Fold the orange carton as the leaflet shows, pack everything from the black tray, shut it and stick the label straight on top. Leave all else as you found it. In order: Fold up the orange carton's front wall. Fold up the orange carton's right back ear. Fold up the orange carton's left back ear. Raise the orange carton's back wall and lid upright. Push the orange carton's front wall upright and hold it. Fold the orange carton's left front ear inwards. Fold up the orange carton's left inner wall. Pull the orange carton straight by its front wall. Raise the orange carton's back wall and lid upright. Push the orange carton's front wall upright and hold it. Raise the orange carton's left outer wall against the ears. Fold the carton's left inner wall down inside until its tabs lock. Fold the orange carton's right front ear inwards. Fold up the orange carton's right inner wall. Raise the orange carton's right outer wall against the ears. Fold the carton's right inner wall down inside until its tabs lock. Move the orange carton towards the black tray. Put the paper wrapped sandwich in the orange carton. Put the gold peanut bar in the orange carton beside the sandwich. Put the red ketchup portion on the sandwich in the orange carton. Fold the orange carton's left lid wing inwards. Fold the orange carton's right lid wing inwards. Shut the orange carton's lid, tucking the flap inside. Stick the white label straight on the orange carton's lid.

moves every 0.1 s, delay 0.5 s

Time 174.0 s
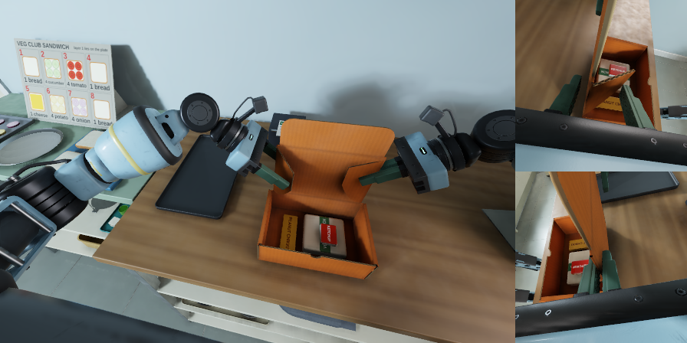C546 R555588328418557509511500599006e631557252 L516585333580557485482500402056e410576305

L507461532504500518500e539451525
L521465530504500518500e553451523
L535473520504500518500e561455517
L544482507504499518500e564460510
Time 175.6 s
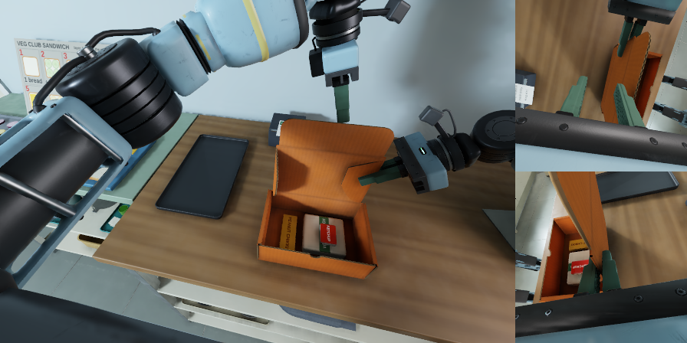C546 R555588328418557510511500599006e631557252 L544556343533594494482500402040e463532310

L498520489
L498521493
L499524497
L499524499
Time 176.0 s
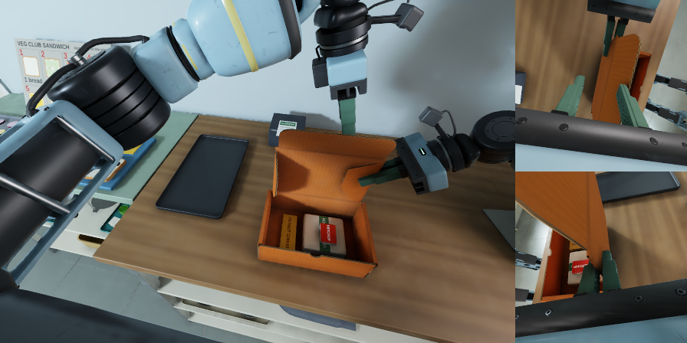C546 R555588327418557509510499599006e631557252 L543556333534594495483501402047e458534312

L499522496497500501500
L498520492494500502500
L498513493
L499506497498500501500
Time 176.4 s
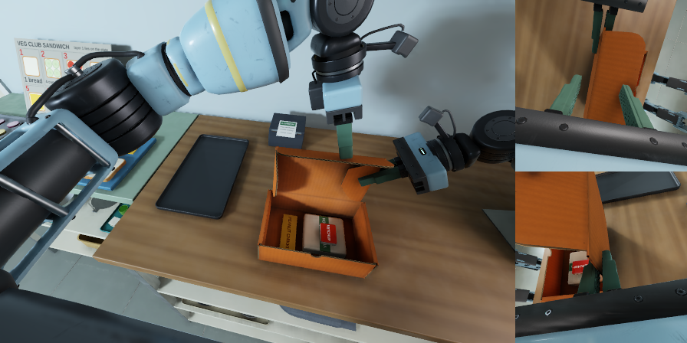C546 R555588328418557509510499599006e631556252 L542563328534594493482500402056e454538314

hold
hold
R500501499499503500522
R500500496499504500540
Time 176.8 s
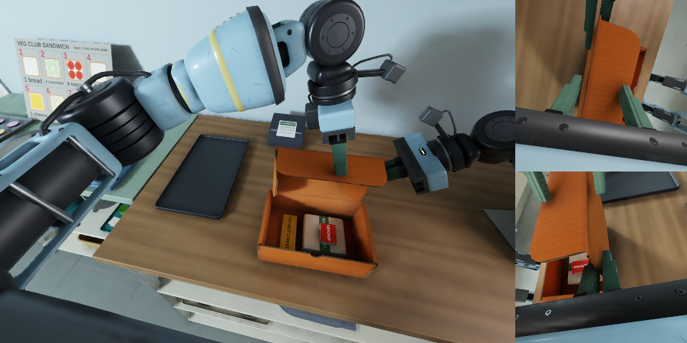C546 R555588327418557509510499599006e631556252 L541571325533594488482494402055e453543314

R507500492499504500540
R517499489500504500535
R526500487
R530501486499501498528
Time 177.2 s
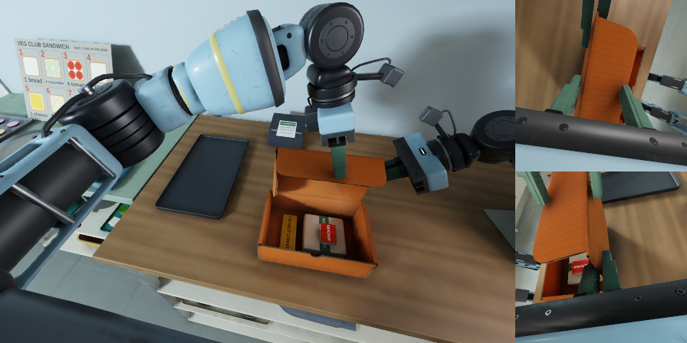C546 R555588327418557509511499599006e631556252 L541571325532594487483493402055e453544314

R529506484498500492500
R524512479498500486500
R506518473497500484500e507488485
R489521470497500484500e504489492
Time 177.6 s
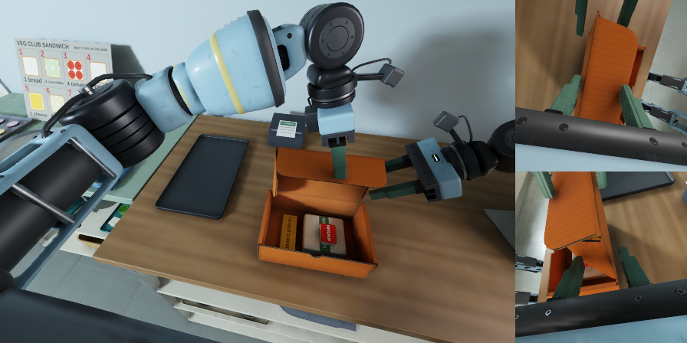C546 R560587323419557514517500599056e635555246 L541571325532594487482492402055e453544314

R483523474497500485500
R484523480497500486500
R487522489498500488500
R490521497498500491500
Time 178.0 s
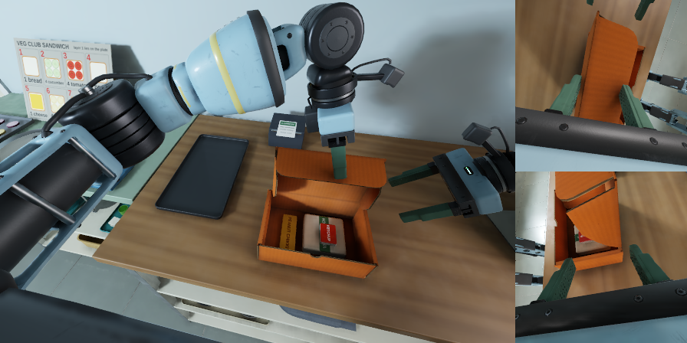C546 R571591315428568513517499598078e639553237 L541571325532594487482492402055e453544314

R494518500
R498514500
R501513500500500499500
R501512500
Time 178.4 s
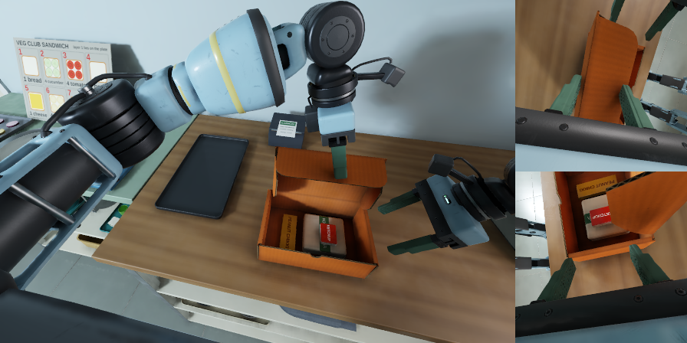C546 R564600304445583510517500599078e640550236 L541571324532594487482492402055e453544314

R501513500
hold
hold
hold
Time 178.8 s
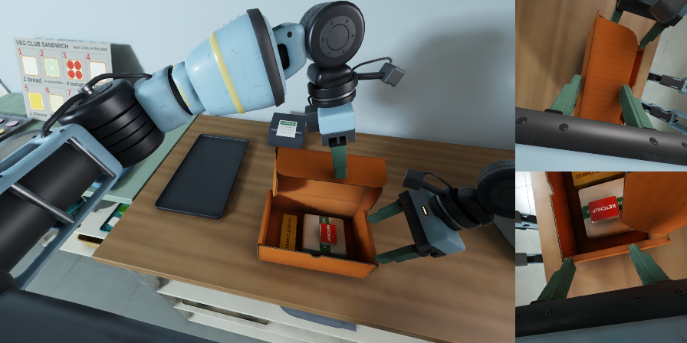C546 R562607304450586509517500599079e638552239 L541571324532594487482492402055e453544314

L499502502502500499500
L497503500505499499500
L496506495506499499500
L496508490506499499500
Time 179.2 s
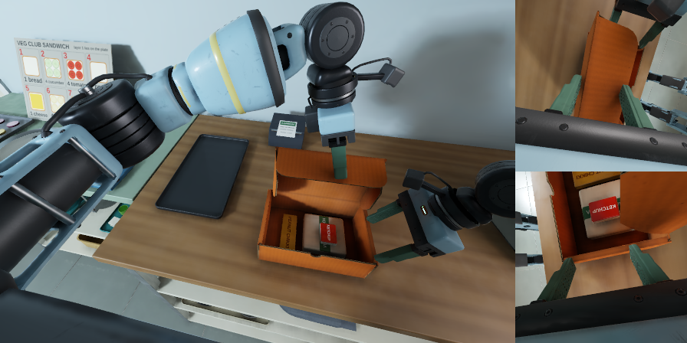C546 R562607304449586508517500599078e638552240 L541571325532594487482493402055e453544314

L496512487507500499500
L496516484507500500500
L496519482508500499500e490504501
L497522482509501499500
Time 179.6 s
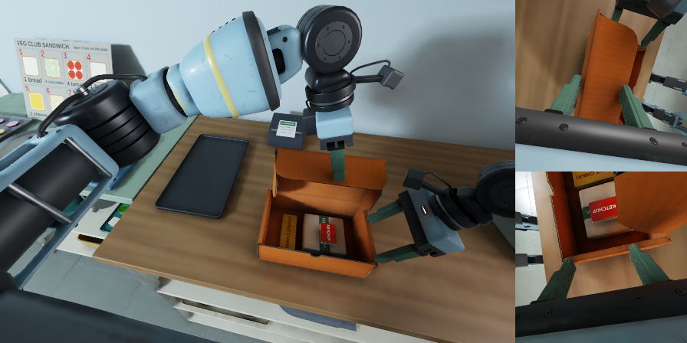C546 R562607304449586508517500599078e638552240 L540572324534594492483497401055e451544315

L497524484511501498500
L497526487513500498500
L498527490514500498500
L499526492514500498500
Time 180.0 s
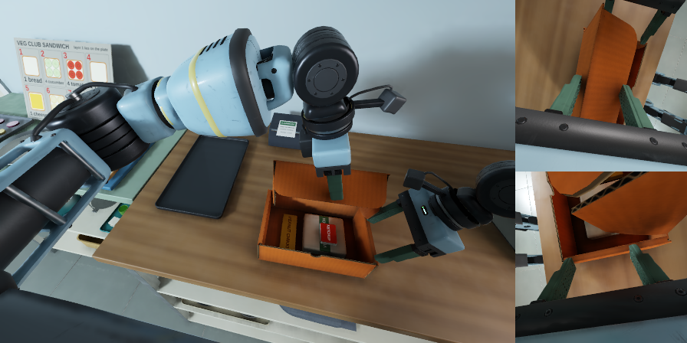C546 R562607304449586508517500599078e638552240 L539577316535594501484507402055e446546315

L499524495514500498500
L499522497514500498500
L499520497513500499500
L499517496511500499500
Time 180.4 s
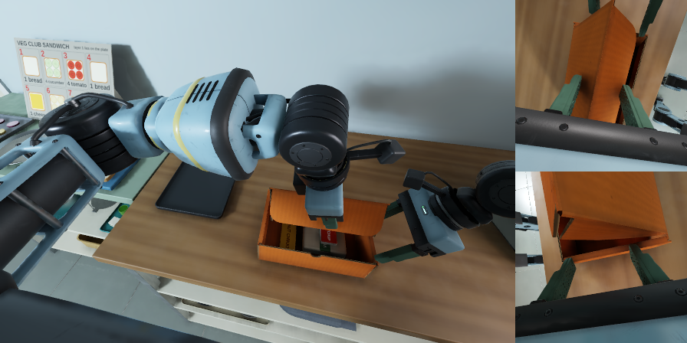C546 R562607304449586508517500599078e638552240 L537586309538591519484526405056e443549316

L500511498506500499500
hold
hold
hold
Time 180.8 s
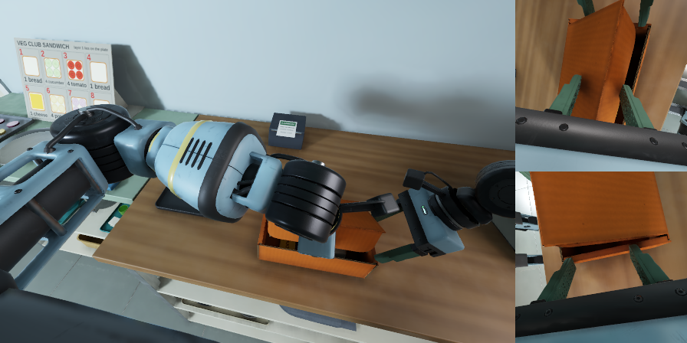C546 R562607304449586508517500599078e638552240 L537595305541583537486546413056e444553315

R501510500 L498502490489500502508
R501507500 L496503479479499504510
R502502500 L497506482477500504500e496505499
R503496500 L499509490478500504500
R507490499 L500509495480500504500
